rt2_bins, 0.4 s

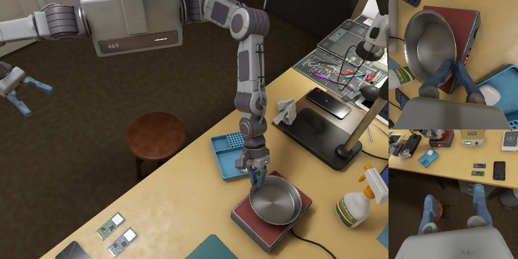R 326 -291 1071, 47 67 -58, 82 -57 1, 72. L 581 268 845, 58 0 -81, -73 -45 -52, 3. Base. Camera 940 -4 1662, -58 13 -80, 22 98 0

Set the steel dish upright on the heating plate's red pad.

0 128 128 128 128 128 128 0 129 128 124 128 128 128 255 128 128 128
